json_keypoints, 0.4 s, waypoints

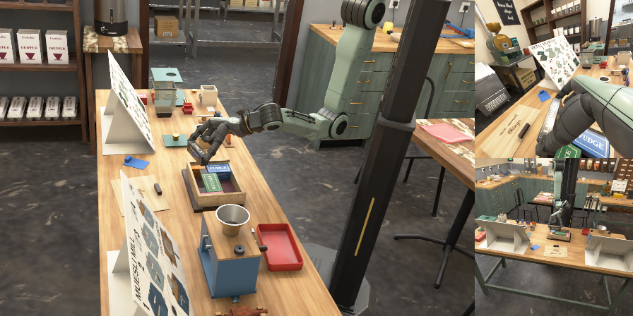R 477 359 143, 48 54 -69, 75 -66 0, 74, tips 19 -7 149, 19 118 150, 8 54 76, -13 51 67. Base. Camera 17 1594 883, 22 -84 -50, -94 -31 11
{"arm": {"points": [420.4, 293.5, 225.8, 442.3, 389.4, 142.7, 512.7, 327.6, 142.7], "thumb": [18.8, -7.0, 148.7], "index": [19.1, 117.6, 150.2], "middle": [8.1, 54.0, 75.8], "ring": [-13.4, 51.2, 67.2]}, "base": [0.0, 0.0, 0.000]}

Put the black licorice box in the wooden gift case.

{"arm": {"points": [394.2, 329.9, 209.8, 438.4, 412.6, 125.3, 485.3, 349.8, 124.8], "thumb": [19.7, 10.4, 151.4], "index": [19.7, 101.3, 152.7], "middle": [8.1, 53.6, 76.0], "ring": [-13.4, 51.2, 67.1]}, "base": [0.5, 0.0, 0.000]}
